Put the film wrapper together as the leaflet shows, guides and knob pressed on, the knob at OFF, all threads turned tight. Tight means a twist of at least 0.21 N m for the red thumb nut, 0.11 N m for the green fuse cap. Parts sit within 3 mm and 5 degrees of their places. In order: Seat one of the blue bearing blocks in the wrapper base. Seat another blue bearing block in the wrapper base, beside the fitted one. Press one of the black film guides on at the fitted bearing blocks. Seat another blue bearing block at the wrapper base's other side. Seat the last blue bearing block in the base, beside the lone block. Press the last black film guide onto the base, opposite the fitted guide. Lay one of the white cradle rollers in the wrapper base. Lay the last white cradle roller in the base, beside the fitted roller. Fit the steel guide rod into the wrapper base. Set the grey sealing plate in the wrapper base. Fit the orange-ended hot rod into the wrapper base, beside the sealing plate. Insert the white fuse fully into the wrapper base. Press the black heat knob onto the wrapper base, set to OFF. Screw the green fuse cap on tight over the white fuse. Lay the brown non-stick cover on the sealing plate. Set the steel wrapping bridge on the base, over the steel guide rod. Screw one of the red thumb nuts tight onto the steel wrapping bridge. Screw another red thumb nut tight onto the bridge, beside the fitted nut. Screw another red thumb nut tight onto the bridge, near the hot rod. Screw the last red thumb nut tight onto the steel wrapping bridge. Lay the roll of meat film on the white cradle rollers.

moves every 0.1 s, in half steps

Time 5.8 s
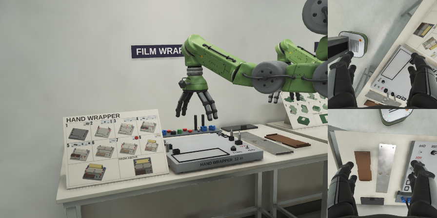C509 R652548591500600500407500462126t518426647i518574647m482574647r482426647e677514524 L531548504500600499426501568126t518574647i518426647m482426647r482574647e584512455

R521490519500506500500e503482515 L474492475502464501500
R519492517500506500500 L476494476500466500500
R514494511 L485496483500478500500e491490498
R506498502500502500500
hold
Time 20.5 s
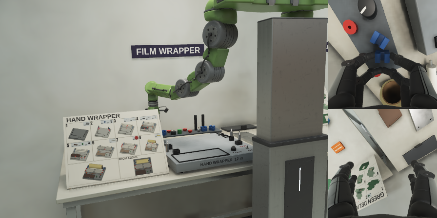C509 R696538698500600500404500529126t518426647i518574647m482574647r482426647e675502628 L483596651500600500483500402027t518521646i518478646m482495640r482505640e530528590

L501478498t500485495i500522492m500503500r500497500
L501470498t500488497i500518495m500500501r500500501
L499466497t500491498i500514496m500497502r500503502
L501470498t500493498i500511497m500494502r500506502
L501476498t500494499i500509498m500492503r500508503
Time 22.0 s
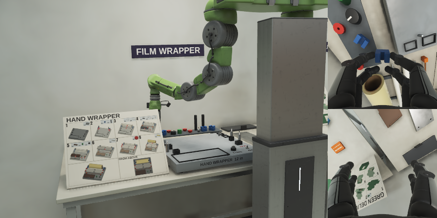C509 R696538698500600500404500529126t518426647i518574647m482574647r482426647e675502628 L486585634496600496498496400030t518523647i518477647m482486644r482514645e537532579

L518492397491474508500t500496499i500506499m500496501r500504501
L518492397491472508500i500505499m500496501
L517492398491472508500m500496501r500503501
L517492398491474510500t500495499i500507498m500499500r500501500
L515500406491476508500t500494498i500509497m500502499r500498499
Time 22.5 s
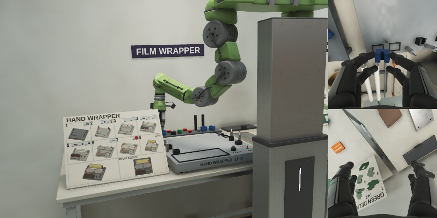C509 R696538698500600500404500529126t518426647i518574647m482574647r482426647e675502629 L491583608490599488522490403030t518523647i518477647m482482645r482518646e549537562

Re499502502 L513514418492478506500m500503499r500497499e537502457
L510526442494484505500
L505532470t500493498i500509497m500502499r500498499
L502534488t500492498i500510497m500503499r500497499
L499528497
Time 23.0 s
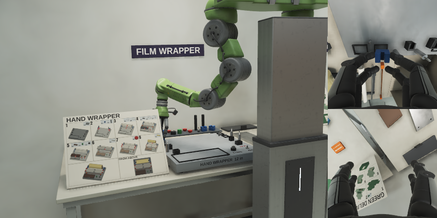C509 R697538698500600500404500529126t518426647i518574647m482574647r482426647e675502629 L493590597489598484531488406029t518522647i518477647m482486644r482514644e555539555

L499520497
Lt500493498m500500501r500500501
Lt500494498i500508498m500498501r500502501
L501498498t500495498i500506498m500496501r500504501
Lt500496499i500505499m500496501r500504501
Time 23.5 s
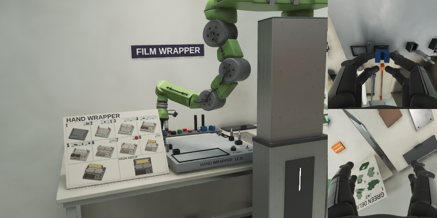C509 R697538698500600500404500529126t518426647i518574647m482574647r482426647e675502629 L493592597489598484531488406030t518522647i518477647m482485645r482515645e555540555

Lt500497499i500505499m500496501r500504501
Lt500495499i500508498m500501500r500500499
Lt500492498i500512497m500505499r500495499
Lt500491497i500513496m500507498r500493498
Lm500505498
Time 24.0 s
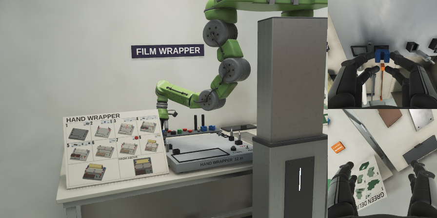C509 R696538698500600500404500529126t518426647i518574647m482574647r482426647e675502629 L493592598489598484531488406029t518522647i518477647m482487644r482513644e555540555

Lt500493498i500510497m500500499r500500499
L501498498501500503500t500496499i500507498m500496501r500505501
L503498499500500506500i500506499m500494502r500506502
L503502497500500506500t500497499i500505499m500494502r500506502
L501506496501500504500t500496499i500506499m500497501r500503501
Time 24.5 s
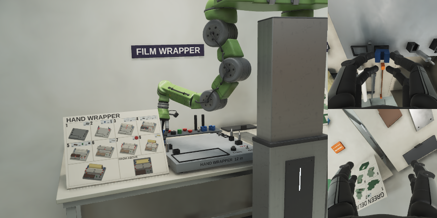C509 R696538698500600500404500529126t518426647i518574647m482574647r482426647e675502629 L493592598485598484531490406030t518523647i518476647m482483645r482517645e557541554

L501508498i500507498m500499500r500501500
L501508498t500494498i500510497m500503499r500497499
L500504500t500493498i500511497m500505499r500495499
L501502503t500492498i500512497m500505499r500495499
L501500503
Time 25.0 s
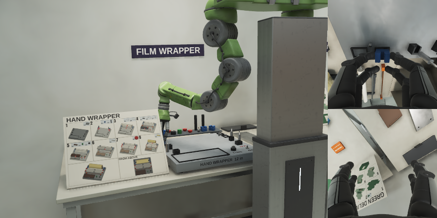C509 R696538698500600500404500529126t518426647i518574647m482574647r482426647e675502629 L493594598485598484532490406029t518522647i518477647m482486644r482514645e557541553

L502498501t500493498i500509498m500499500r500500499
L502500501t500495499i500507498m500497501r500503501
L500502500i500506498m500496501r500504501
L499504497505500497500t500496499i500505499m500496501r500505502
L496506492511500493500t500496499i500504499m500496501
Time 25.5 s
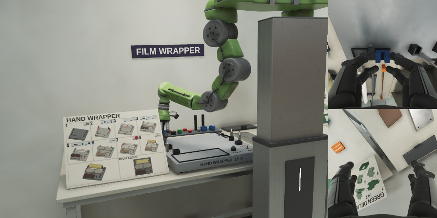C509 R697538698500600500404500529126t518426647i518574647m482574647r482426647e675502629 L493594598485598485531491406030t518523647i518477647m482484645r482516645e557541553

L494506492516500488500r500503501
L492506491517500486500t500497499i500504499
L494504492514500490500i500503499
L496504492511500493500t500496499i500504499
Lt500494498i500506498m500502499r500498499
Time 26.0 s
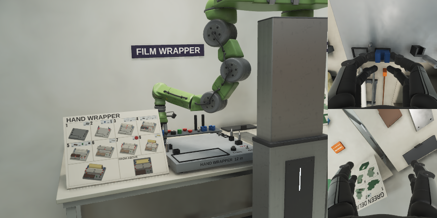C509 R696538698500600500404500529126t518426647i518574647m482574647r482426647e675502629 L492596597495600498531500405030t518523647i518476647m482481646r482519646e557542552

L499502496t500493498i500508498m500504499r500496499
Li500509498
Lt500493498i500511497m500504499r500495499
Li500510497r500497499
Lt500495499i500508498m500499500r500500499
Lt500496499i500507499r500503501
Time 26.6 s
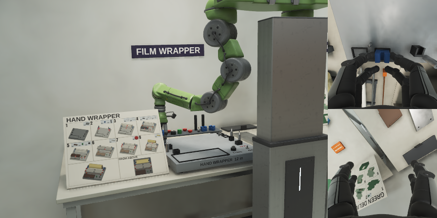C509 R697538698500600500404500529126t518426647i518574647m482574647r482426647e675502629 L492596597495600498531500405030t518522647i518477647m482485645r482514644e557542552

Lt500498499i500503499m500499500r500502500
Lt500499500i500501500m500501500r500499500
Lt500501500i500499500m500501500r500499500
Lt500502500i500499500m500499500r500501500
Lt500502500i500498500m500497500r500503500
Lt500503500i500497500m500496500
Lt500504500i500496500m500491501r500509501
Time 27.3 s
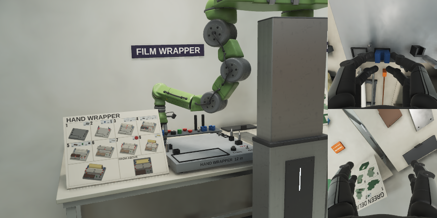C509 R696538698500600500404500529126t518426647i518574647m482574647r482426647e675502629 L492596597495600498531500405035t518525647i518474647m482483645r482517645e557542552

Lt500502500i500498500m500491502r500509502
Li500500499r500508502
Li500501500m500495501r500505501
hold
L501498498
Lr500501500
hold
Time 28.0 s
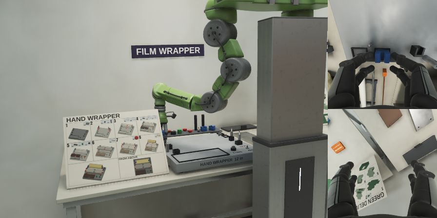C509 R696538698500600500404500529126t518426647i518574647m482574647r482426647e675502629 L492596597495600498531500405039t518527647i518473647m482473646r482527647e557542552

hold
L499484497e497506503
L499470497
L499464497
L501466498
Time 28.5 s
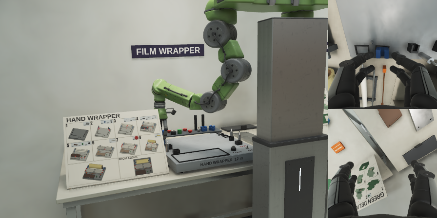C509 R696538698500600500404500529126t518426647i518574647m482574647r482426647e675502629 L492591597495600498531500405039t518527647i518473647m482473646r482527647e556542552

L501480498
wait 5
L499500497
hold
hold
hold
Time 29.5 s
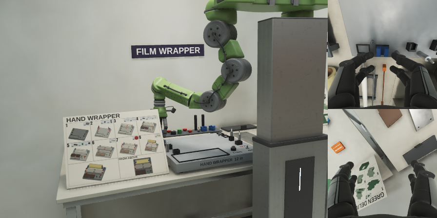C509 R696538698500600500404500529126t518426647i518574647m482574647r482426647e675502629 L492588597495600498531500405039t518527647i518473647m482473646r482527647e556541553

L499494510500506500500t500502500i500498500m500498500r500502500
L500490525501514498500
L501492544501524498500
L500496559499532497500
L501498565499534497500
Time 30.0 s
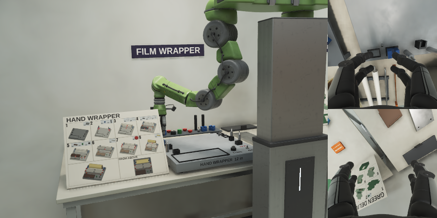C509 R697538698500600500404500529126t518426647i518574647m482574647r482426647e675502629 L492587608496600498512498401042t518529647i518471647m482471647r482529647e552540557

L500496567501534498500
L500496567501536498500
L500496567501536498500
L500496567501536498500
L500496567503536499500
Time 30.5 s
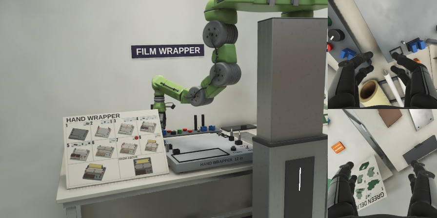C509 R696538698500600500404500529126t518426647i518574647m482574647r482426647e675502629 L492586626498600498479498402042t518529647i518471647m482471647r482529647e544537568

L500496567503536499500
L501496565501534498500
L500496567501534498500
L500496567503536499500
L501496565503536497500
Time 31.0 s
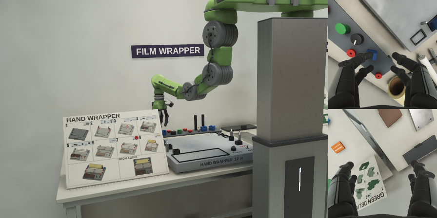C509 R696538698500600500404500529126t518426647i518574647m482574647r482426647e675502629 L493586645499600499448499414042t518529647i518471647m482471647r482529647e538532581

L500496561503532499500
L500504546503524499500
L500510525502514501500
L501508509502506501500
hold
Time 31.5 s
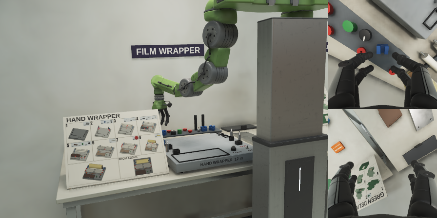C509 R696538698500600500404500529126t518426647i518574647m482574647r482426647e675502629 L493587654500600500435500424042t518529647i518471647m482471647r482529647e535528589

hold
hold
hold
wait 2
L501510498
L501522496500502500500
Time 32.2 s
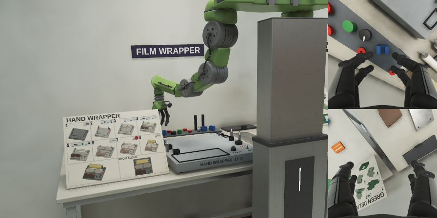C509 R696538698500600500404500529126t518426647i518574647m482574647r482426647e675502629 L493588654500600500436500424042t518529647i518471647m482471647r482529647e535528589

L499530496
L499532496
L501528498
L501520498
L501510498
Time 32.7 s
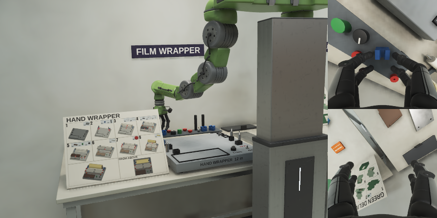C509 R696538698500600500404500529126t518426647i518574647m482574647r482426647e675502629 L493596654500600500435500424042t518529647i518471647m482471647r482529647e535530589

hold
hold
L499498497
Lt500496500i500504500m500503500r500497500
Lt500494500i500506500m500505500r500495500
Lr500495500
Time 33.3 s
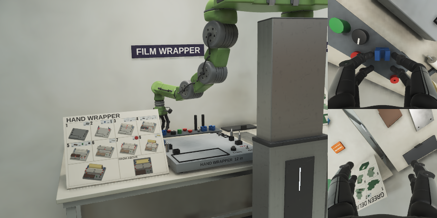C509 R696538698500600500404500529126t518426647i518574647m482574647r482426647e675502629 L493596654500600500435500424039t518527647i518472647m482472647r482528647e535531589

Lt500495500i500506500m500505500r500495500
Lt500493498i500509497m500508498r500492498
Lt500481492i500527489m500525490r500475490
Lt500471486i500540479m500537481r500463481
L501492498t500476489i500534483m500525487r500474487
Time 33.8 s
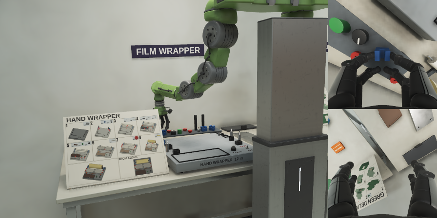C509 R696538698500600500404500529126t518426647i518574647m482574647r482426647e675502629 L493596654500600500435500424028t518521646i518477646m482494640r482506640e535531589

L501482498t500482493i500527489m500507498r500493498
L499472497t500488496i500521493m500500501r500500501
L501468496t500491497i500516495m500495503r500504502
L501468498t500493498i500512497m500493503r500507503
L501472498t500495498i500509497m500491503r500509503
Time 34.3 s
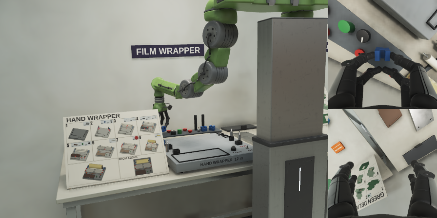C509 R696538698500600500404500529126t518426647i518574647m482574647r482426647e675502629 L493590654500600500435500424029t518522646i518477646m482491642r482509642e536529589

L499482497t500496499i500507498m500491503r500509503
Li500506498m500493502r500507502
Lt500492498i500510497m500500499r500500499
Lt500488496i500516495m500508497r500492497
L501498496t500484494i500522491m500515494r500485494
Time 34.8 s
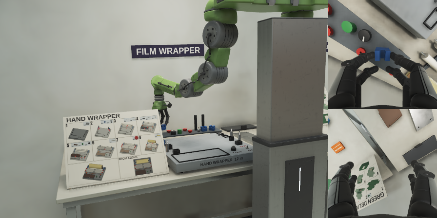C509 R696538698500600500404500529126t518426647i518574647m482574647r482426647e675502629 L493588654500600500435500424029t518523646i518477646m482483644r482516644e535529589

L500496487498492499500i500523491
L498492474497484501500t500484495i500523492m500508498r500493498
L494494458497474503500t500487496i500519494m500500501r500500501
L493498448496466505500t500489497i500516496m500497502r500503502
L493502443494462505500t500492498i500512497m500494502r500506502
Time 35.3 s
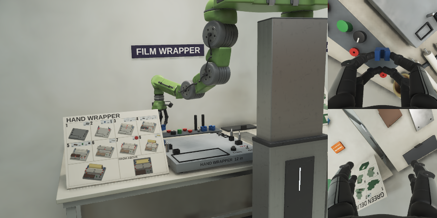C509 R696538698500600500404500529126t518426647i518574647m482574647r482426647e675502629 L492587646498600498449497414029t518522646i518477646m482493642r482507642e537531584

L493502443494462505500t500494499i500510498m500492503r500508503
L492502445496462505500t500495499i500508498m500492503r500508503
L492502445496462507500i500506498m500493502r500507502
L493502443496462507500t500496498m500495501r500505501
L493500443496462507500t500496499i500505499m500496501r500504501
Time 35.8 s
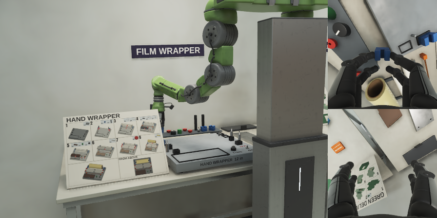C509 R696538698500600500404500529126t518426647i518574647m482574647r482426647e675502629 L490588632494600493483492402030t518523647i518477647m482483645r482517645e541535576

L493500443496462507500i500505499m500497501r500503501
L493502443496462507500t500493498i500509497m500502499r500497499
L493502443498464508500t500490497i500515495m500508497r500491497
L492502445498464508500m500509497
L493504450498466508500i500514496m500506498r500495498
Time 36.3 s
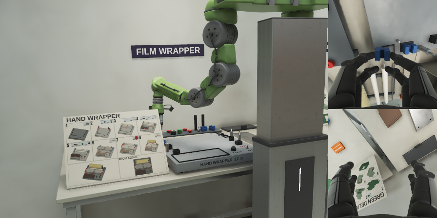C509 R696538698500600500404500529126t518426647i518574647m482574647r482426647e675502629 L488588617491599488518490402029t518522647i518477646m482487644r482513643e545539568

L494506458498472508500t500492497i500512497m500500501r500501500
L497514476499484504500t500493498i500509498m500496502r500504502
L499522491t500495498i500507498m500494502r500506502
L499516497t500496499i500506499m500494501r500506502
Lt500497499m500495501r500505501
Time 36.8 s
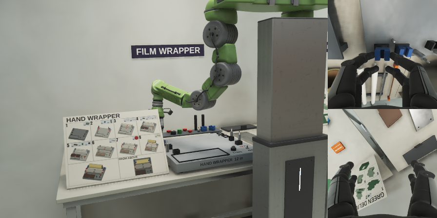C509 R696538698500600500404500529126t518426647i518574647m482574647r482426647e675502629 L487592611489598486531490406030t518522647i518476647m482484645r482516645e546541565

Lt500495499i500508498m500499500r500501500
Lt500491497i500513496m500505498r500495498
Lt500489497i500516495m500509497r500491497e503490499
Li500516495
Li500515496m500504499r500496499
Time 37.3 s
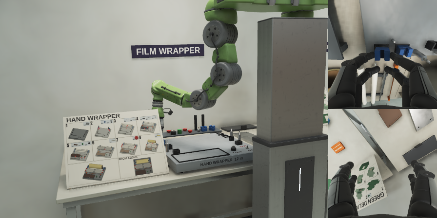C509 R696538698500600500404500529126t518426647i518574647m482574647r482426647e675502629 L487592611489598486531490406029t518522647i518477647m482488643r482511643e546540565

Lt500492498i500512497m500499501r500501501
Lt500494498i500510497m500495502r500505502
Lt500495498i500508498m500493502r500507502
Lt500496499i500506499m500493502r500507502
L501498498499500502500t500497499i500505499m500494502r500506502
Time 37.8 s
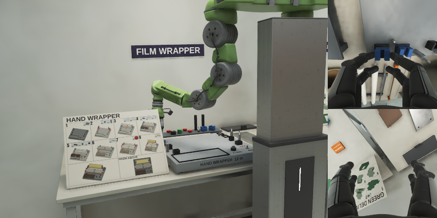C509 R696538698500600500404500529126t518426647i518574647m482574647r482426647e675502629 L487592611489598486531490406030t518523647i518476647m482483645r482517645e546540565

Lt500496499i500506499m500498501r500502501
L501504498t500494498i500509497m500502499r500498499
L501508498t500493498i500511497m500504499r500496499
L501508498
Lt500492498m500503499r500497499
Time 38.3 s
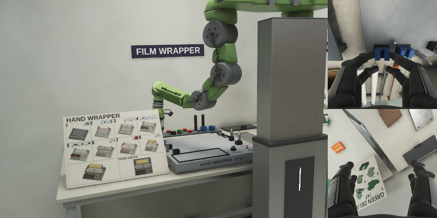C509 R696538698500600500404500529126t518426647i518574647m482574647r482426647e675502629 L487593611488598485531489406029t518522647i518477647m482484645r482516645e547541565

L500502500t500493498i500510497m500501500r500499500
L501500503t500494498i500508497m500499500r500501500
L503500503t500495499i500507498m500497501r500503501
Lt500496499i500506499m500496501r500504501
L502500501i500506499
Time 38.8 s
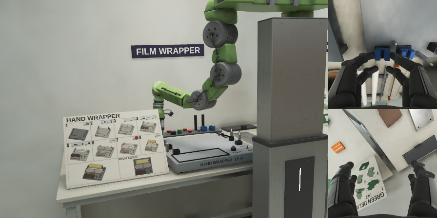C509 R696538698500600500404500529126t518426647i518574647m482574647r482426647e675502629 L487594612488598485531489406030t518523647i518477647m482482645r482517645e547541565

L500502500t500495498m500499500r500501500
L497506495508500496500t500494498i500507498
L494508492514500490500t500492498i500509497m500503499r500497499
L495508490517500486500t500490497i500512496m500506498r500494498
L495506490517500486500t500488496i500516495m500509497r500491497
